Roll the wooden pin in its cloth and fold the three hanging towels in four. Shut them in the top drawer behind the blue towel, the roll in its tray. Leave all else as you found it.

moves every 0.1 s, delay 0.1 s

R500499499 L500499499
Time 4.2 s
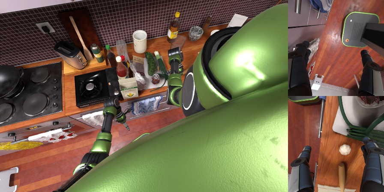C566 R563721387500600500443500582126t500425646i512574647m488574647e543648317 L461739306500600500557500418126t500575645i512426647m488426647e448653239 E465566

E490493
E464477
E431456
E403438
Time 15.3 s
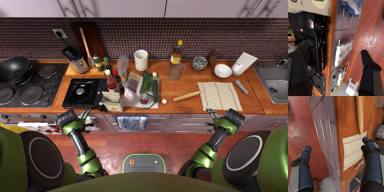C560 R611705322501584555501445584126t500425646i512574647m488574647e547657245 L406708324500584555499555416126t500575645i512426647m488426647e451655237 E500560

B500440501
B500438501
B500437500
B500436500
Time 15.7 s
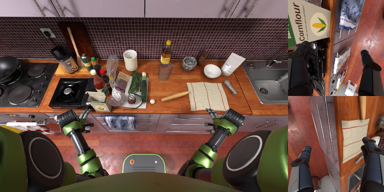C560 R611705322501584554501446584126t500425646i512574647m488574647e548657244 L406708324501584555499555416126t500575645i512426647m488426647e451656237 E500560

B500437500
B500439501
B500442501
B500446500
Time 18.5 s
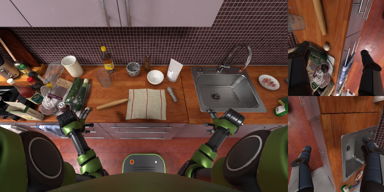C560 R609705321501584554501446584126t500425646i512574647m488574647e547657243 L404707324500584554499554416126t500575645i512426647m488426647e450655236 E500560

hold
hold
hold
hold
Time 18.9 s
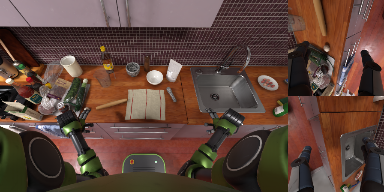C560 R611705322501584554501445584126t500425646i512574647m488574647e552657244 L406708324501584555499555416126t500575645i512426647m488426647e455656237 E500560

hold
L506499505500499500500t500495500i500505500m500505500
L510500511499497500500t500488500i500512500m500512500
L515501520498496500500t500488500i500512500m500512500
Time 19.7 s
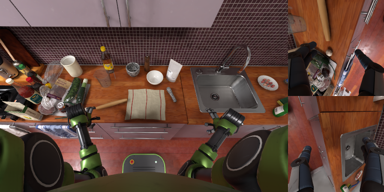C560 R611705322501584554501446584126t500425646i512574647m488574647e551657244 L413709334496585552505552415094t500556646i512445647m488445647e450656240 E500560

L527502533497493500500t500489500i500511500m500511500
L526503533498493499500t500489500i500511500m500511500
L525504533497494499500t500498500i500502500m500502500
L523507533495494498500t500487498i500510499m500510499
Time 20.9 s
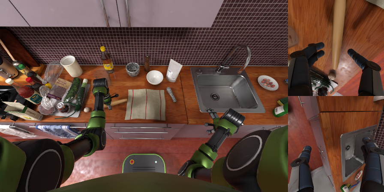C560 R611705321501584554501446584126t500425646i512574647m488574647e551657244 L435721366493597523527524407059t500539645i512462647m488462647e442651282 E500560

L503503504498499499500
hold
hold
hold
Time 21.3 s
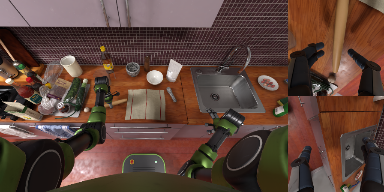C560 R611705321501584555501445584126t500425646i512574647m488574647e550657244 L436722368493598520528521406060t500539645i512462647m488462647e442649289 E500560

hold
hold
hold
L499499498
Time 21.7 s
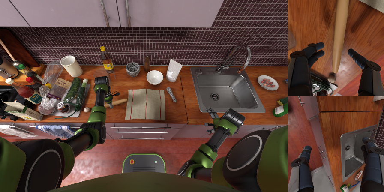C560 R611705321501584554501446584126t500425646i512574647m488574647e550657244 L436723368494598520528521406060t500539645i512462647m488462647e442648289 E500560

L499499498
hold
hold
hold
L500502499
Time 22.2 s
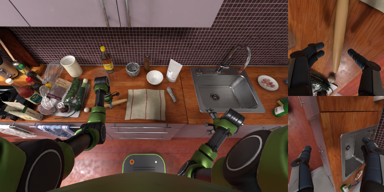C560 R611705321501584554501446584126t500425646i512574647m488574647e551657244 L436722368494598520528521406060t500539645i512462647m488462647e442649289 E500560

L499504499
L499506499
L499506499
L500506499
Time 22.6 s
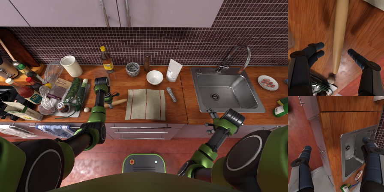C560 R611705321501584554501446584126t500425646i512574647m488574647e550657244 L436724368494598520528521406060t500539645i512462647m488462647e441648289 E500560

L500507499
L500507499
L499506499
L499506499
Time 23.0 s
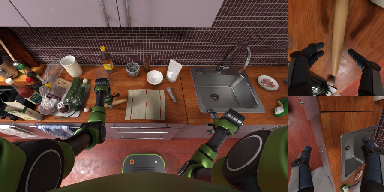C560 R611705321501584554501446584126t500425646i512574647m488574647e550657244 L436727368494598520528521406060t500539645i512462647m488462647e441648290 E500560

L499506499
L500507499
L500507499
L500507499
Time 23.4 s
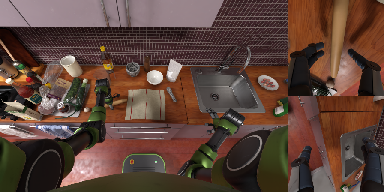C560 R611705321501584554501446584126t500425646i512574647m488574647e551657244 L435729368494598520528521406060t500539645i512462647m488462647e441648290 E500560

L499506500
L499507499
L499507499
L500507499
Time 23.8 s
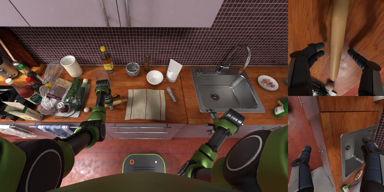C560 R611705321501584554501446584126t500425646i512574647m488574647e550657244 L435731368494598520528521406060t500539645i512462647m488462647e441647291 E500560

L500506499
L500499499
hold
Lt500501501
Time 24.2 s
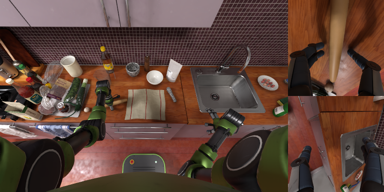C560 R611705321501584555501445584126t500425646i512574647m488574647e550657244 L435732369494598520528521406059t500539645i512462647m488462647e441647292 E500560

hold
hold
hold
Lt500497500i500503500m500503500
L499500499t500495500i500505500m500505500
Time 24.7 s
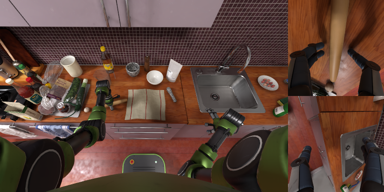C560 R611705321501584554501446584126t500425646i512574647m488574647e550657244 L435732368494598520528521406060t500539646i512462647m488462647e441647292 E500560

Lt500495500i500505500m500505500
Lt500495500i500505500m500505500
Lt500495500i500505500m500505500
Lt500495500i500505500m500505500
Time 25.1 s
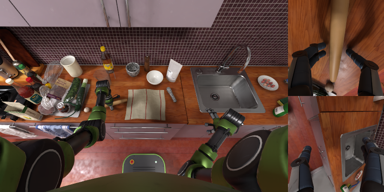C560 R611705321501584554501446584126t500425646i512574647m488574647e550657244 L435732368494598520528521406048t500533646i512468647m488468647e441647291 E500560

Lt500495500i500505500m500505500
Lt500495500i500505500m500505500
Lt500494500i500505500m500505500
Lt500495500i500505500m500505500
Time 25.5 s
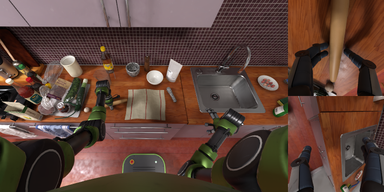C560 R611705321501584554501446584126t500425646i512574647m488574647e550657244 L435732368494598520528521406038t500528646i512473647m488473647e441647291 E500560

Lt500495500i500505500m500505500
Lt500499500i500501500m500505500
Lt500493497i500505498m500505498
Lt500484494i500511496m500510496
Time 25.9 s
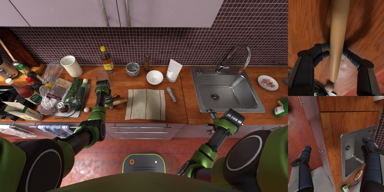C560 R611705321501584554501446584126t500425646i512574647m488574647e550657244 L435732368494598520528521406030t500524646i512476647m488477647e441647291 E500560

Lt500477490i500517494m500516494
Lt500479492
hold
hold
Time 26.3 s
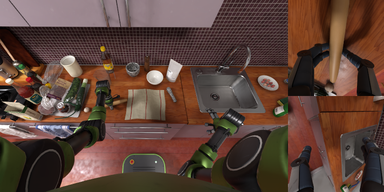C560 R611705321501584554501446584126t500425646i512574647m488574647e551657244 L435732368494598520528521406027t500522644i512477646m488478646e441647291 E500560

hold
hold
L501498498
hold
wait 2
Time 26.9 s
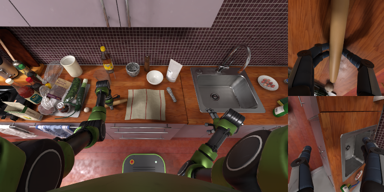C560 R611705321501584554501446584126t500425646i512574647m488574647e551657244 L435732368494598520528521406027t500522644i512477646m488478646e441647291 E500560

R496500499t500503500i500497500m500497500 L503491499
R490501500t500512500i500489500m500489500 L507482499501501500500
R482502500i500488500m500488500 L517474499502503500500
R476503501t500511499i500489499m500489499 L526471499503504500500
R473504501499499500500t500511499i500490499m500490499 L537477499503506500500
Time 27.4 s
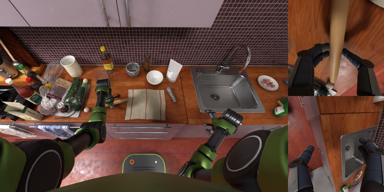C560 R608705321501584554501446584111t500435646i512564647m488564647e550656242 L438728368494598521527522406027t500522644i512477646m488478646e442648289 E500560

R473505501498499500500t500511500i500489500m500489500 L545487499502507500500
R473505501t500512500i500488500m500488500 L550494499502507500500
R473505501498500501500t500513500i500487500m500487500 L551497499501507500500
R473504502498500501500t500512500i500488500m500488500 L551498499502507500500
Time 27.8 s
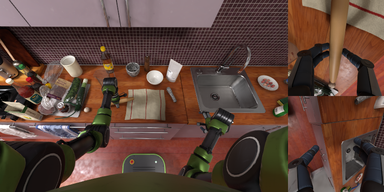C560 R598707323501585553500447585081t500450645i512548647m488548647e547656237 L454722368495597524519525405027t500522644i512477646m488478646e448650286 E500560

R473505501498500500500t500512500i500488500m500488500 L551497499502507500500
R473505501498500500500i500493500m500493500 L551497499502507500500
R473504501498500500500t500508499i500494499m500494499 L551497499501507499500
R473504501498500501500t500503500i500497500m500497500 L551498499501507499500
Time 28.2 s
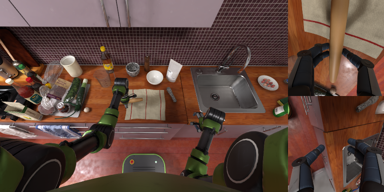C560 R590709323501586551501449586057t500463645i512537647m488537647e547655234 L469722368497596526512527404027t500522644i512477646m488478646e452649286 E500560

R472505501498500501500t500503500i500498500m500498500 L551498500501508500500
R472505502498500500500t500514497i500489499m500489499 L551499499502508500500
R472506502497500500500t500502500i500497500m500497500 L551501499501507500500
R471508504496499500500t500507499i500493499m500493499 L549508499498506499500
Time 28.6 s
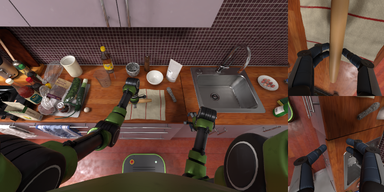C560 R579711324501588548501452588039t500473644i512529646m488529646e549655232 L488721368499596528503528404027t500522644i512477646m488478646e460647289 E500560

R471510506494499501500t500494502i500503501m500503501 L546515500495504499500
R474509507494500501500t500495501 L537518500493502499500
R479508506495500500500i500503501m500503501 L528516500494501500500
R487505504497500500500 L516509500496501500500
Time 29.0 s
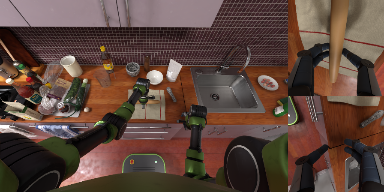C560 R571714326501590543501457590043t500470645i512530646m488530646e552656234 L502726368500597524499524403027t500522644i512477646m488478646e467641297 E500560

R493502500
hold
L499498498500500499500
hold
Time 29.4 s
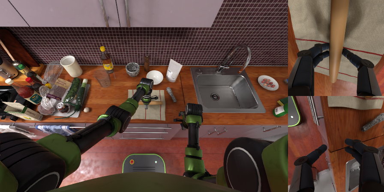C560 R568715327501591540501460591046t500468645i512531647m488531647e552656235 L506728368500598520498520402027t500522644i512477646m488478646e470637301 E500560

hold
L499500499
L499502499
L499503499
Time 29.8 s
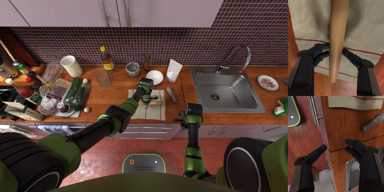C560 R568715327501591541501459591046t500468645i512531647m488531647e553656235 L506728368501598520498520402027t500522644i512477646m488478646e470637302 E500560

L499503498t500481493i500517494m500517494
L499504498
L499504498
L499504499
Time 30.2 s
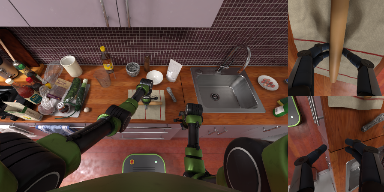C560 R568715327501591541501459591046t500468645i512531647m488531647e553656235 L506730368501598520498520402027t500522644i512477646m488478646e471636303 E500560

L499504499
L499503499
L499503498
L499503498501500500500
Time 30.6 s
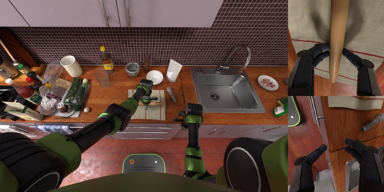C560 R568715327501591541501459591046t500468645i512531647m488531647e553656235 L506732368501598520498520402027t500522644i512477646m488478646e471635304 E500560

L499504499
hold
L499498499
hold
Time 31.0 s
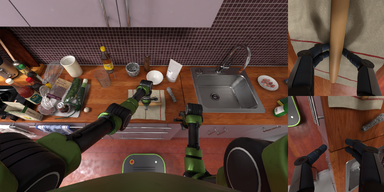C560 R568715327501591541501459591046t500468645i512531647m488531647e553656236 L506733368501598521498521402027t500522644i512477646m488478646e471635304 E500560

hold
hold
hold
hold
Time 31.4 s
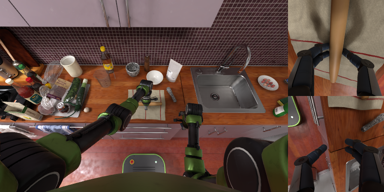C560 R568715327500591541501459591046t500468645i512531647m488531647e553656235 L506732368501598521498521402027t500522644i512477646m488478646e471635303 E500560

Lt500489497i500510497m500509497
Lt500499500i500501500m500501500
Lt500501500i500499500m500499500
Lt500502500i500497500m500497500
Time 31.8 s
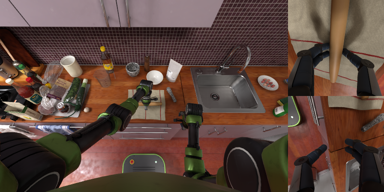C560 R568715327501591541501459591046t500468645i512531647m488531647e553656235 L506732368501598521498521402030t500524645i512477646m488477646e471636304 E500560

Lt500503500i500496500m500496500
Lt500506500i500494500m500494500
Lt500506500m500495500
hold
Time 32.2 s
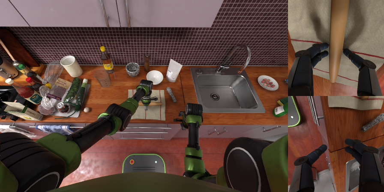C560 R568715327501591541501459591046t500468645i512531647m488531647e553656235 L506732368501598521498521402040t500529645i512472646m488472646e471636303 E500560

Lm500498500
Lt500501500i500499500
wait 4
L499500499
hold
hold
hold
R495501501499501500500 L498492498501499500500
